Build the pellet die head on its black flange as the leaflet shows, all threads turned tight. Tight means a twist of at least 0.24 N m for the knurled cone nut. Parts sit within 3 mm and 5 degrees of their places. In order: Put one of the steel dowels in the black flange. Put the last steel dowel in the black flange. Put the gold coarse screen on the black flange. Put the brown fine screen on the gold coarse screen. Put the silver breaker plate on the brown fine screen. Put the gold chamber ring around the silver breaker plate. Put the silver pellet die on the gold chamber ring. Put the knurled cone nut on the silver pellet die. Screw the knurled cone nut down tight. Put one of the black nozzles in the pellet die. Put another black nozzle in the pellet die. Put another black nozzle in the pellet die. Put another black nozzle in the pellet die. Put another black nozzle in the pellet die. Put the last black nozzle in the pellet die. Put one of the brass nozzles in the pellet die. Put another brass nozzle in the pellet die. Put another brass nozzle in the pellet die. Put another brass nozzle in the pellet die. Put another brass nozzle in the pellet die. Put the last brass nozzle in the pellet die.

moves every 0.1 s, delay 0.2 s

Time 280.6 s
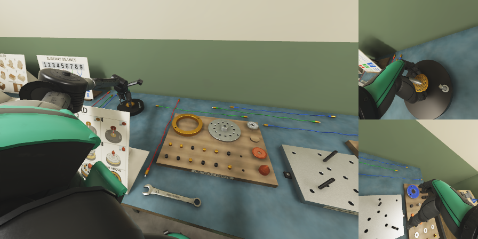C540 R660554311500600500574500567096t515488623i521606624m504606625r487607622l472604602e615517214 L418617432499600500538500407048t515487624i524423625m506423625r490458556l478458551e424540330 E538539

Lt500501500i500498500m500499500r500501500
Lt500501500i500497500m500498500
L500502500t500502500i500497500m500497500
Lt500505500i500492500m500492500r500500501l500501501
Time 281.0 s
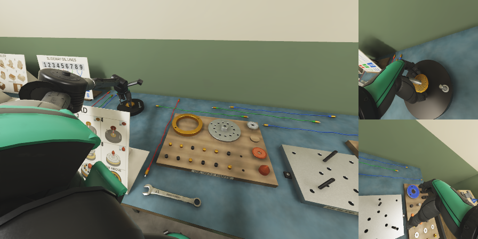C540 R660554311500600500574500567096t515488623i521606624m504606625r487607622l472604602e615517214 L418617432499600500537500407051t515489624i524423625m506422625r490458556l478458551e424540330 E538539

Lt500508500i500486500m500487500r500502503
Lt500506500i500485500m500487500r500501506l500501504
Lt500503500i500488500m501490500r500501504l501503505
Lr500500503l501502506
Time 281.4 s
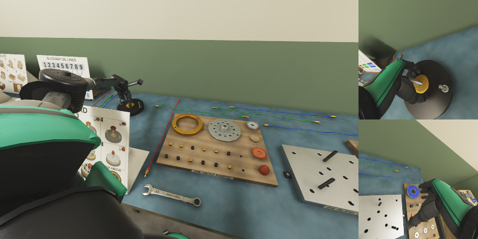C540 R660554311500600500574500567096t515488623i521606624m504606625r487607622l472604602e615517214 L418617432499600499538500407063t515493624i524416625m506415625r490459557l478459551e424540330 E538539

Li500501500r500500502
L499500499t500498500i500502500m500498500r500500504l500500503
L499496499t500492500i500505501m500504501r500500503l500499501
L499488500t501487500i500506501m500508500r500499499l501499498
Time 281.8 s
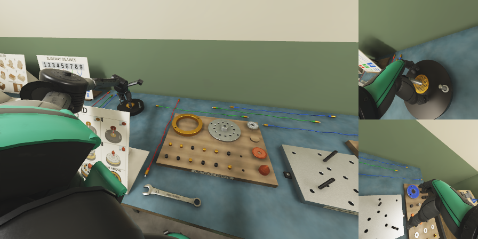C540 R660554311500600500574500567096t515488623i521606624m504606625r487607622l472604602e615517214 L418617432499600499538500407075t515496624i524405625m507408625r490460562l478461557e425540330 E538539

L500475500t501486500i500508501m500510500r500500497
L500464500t500506500i500501500m500499500r500500502l500500501
L501460500r500500502l500500502
L502462500m500496500r500500502
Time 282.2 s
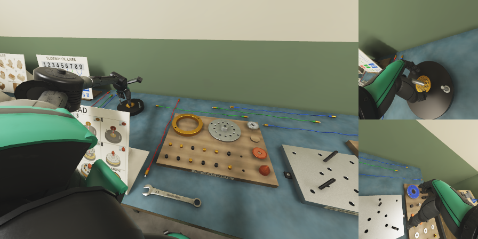C540 R660554311500600500574500567096t515488623i521606624m504606625r487607622l472604602e615517213 L418614432499600499538499407060t516487625i524411626m507413625r490459564l479460557e423538328 E538539

L509471499r500500501l500500501
L520481497
L535490494e498492499
L548494491
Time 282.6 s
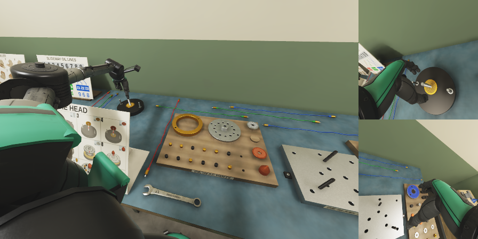C540 R660554311500600500574500567096t515488623i521606624m504606625r487607622l472604602e615517214 L418599432499600499537499407069t515495625i524411626m507411625r490460565l479460559e419535326 E538539

L560497487
L565500483500500500500
L567501481
L566501480500500499500e514493509
